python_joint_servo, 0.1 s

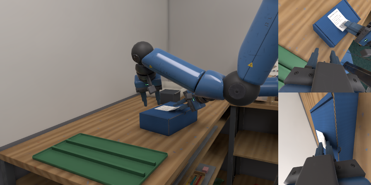R joints -38 0 90 -47 -46 147, 553 1 95, 87 0 -50, -50 -1 -87, 12. L joints 11 14 100 30 -104 -53, 546 195 163, 21 -45 -87, -80 -59 11, 41. Torso joints 782. Base. Camera -20 882 394, 66 -72 -21, -74 -67 -3
right.servo_j([-0.658, -0.005, 1.577, -0.817, -0.810, 2.562])
right.gripper.move(0.012)
left.servo_j([0.186, 0.239, 1.751, 0.516, -1.815, -0.918])
left.gripper.move(0.041)
torso.move(0.782)
base.move(0.000, 0.000, 0.000)

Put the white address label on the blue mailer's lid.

right.servo_j([-0.674, -0.030, 1.642, -0.779, -0.859, 2.525])
left.servo_j([0.186, 0.237, 1.755, 0.516, -1.816, -0.918])
